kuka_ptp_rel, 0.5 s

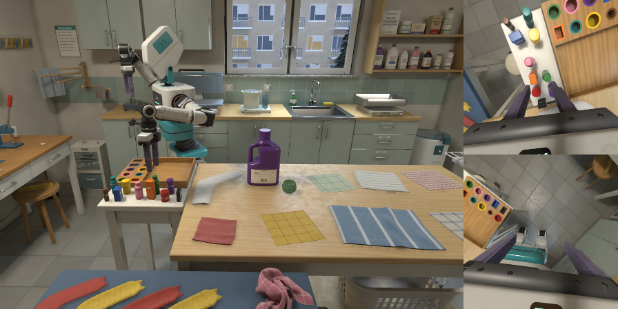R joints 149 27 -100 101 -35 98 -107, 293 -84 386, 0 0 -100, 0 -100 0, 128. L joints 142 92 -127 87 -92 105 -45, 352 592 159, 1 0 -100, -65 -76 0, 56. Torso joints 376. Base. Camera 620 1790 681, -46 -81 -37, -87 49 0

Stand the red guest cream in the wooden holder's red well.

L: PTP_REL {A1 -0.84, A2 1.16, A3 0.07, A4 -1.40, A5 -1.33, A6 -0.70, A7 -0.12}
L: GRIP(52.7)
